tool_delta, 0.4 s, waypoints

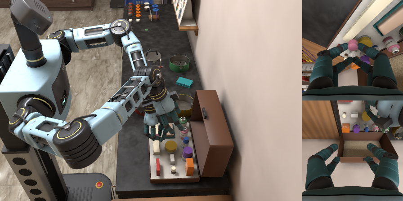R 85 723 686, 43 90 2, -6 0 100, 66, tips 19 -41 131, 19 41 131, -19 41 131, -19 -41 132. L 35 898 755, 23 94 -25, 74 0 67, 17, tips 19 17 130, 19 -16 130, -19 -5 127, -19 7 127. Base. Camera 1013, 0 68 74, 100 0 0

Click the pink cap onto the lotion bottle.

R500500500500500500501t500499500i500500500m500500500r500499499 L466609492488499468485t500489496i500519492m500507497r500494497
